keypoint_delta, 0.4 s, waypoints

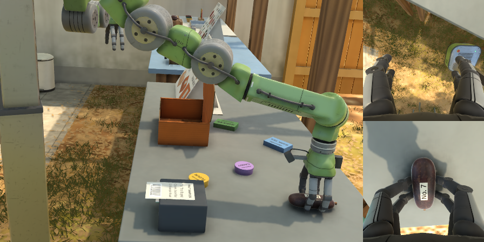R 377 566 944, 0 100 0, 6 0 100, 40, tips 18 -27 146, 18 29 146, -18 29 146, -18 -27 146. L -286 371 1903, 0 100 0, 38 0 -93, 126, tips 18 74 147, 18 -74 147, -18 -74 147, -18 74 147. Base. Camera 1384, 2 36 93, 100 -6 0

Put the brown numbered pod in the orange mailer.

R498464503501499514499500485t500508498i500487497m500487496r500512497 L500500500 B500500500
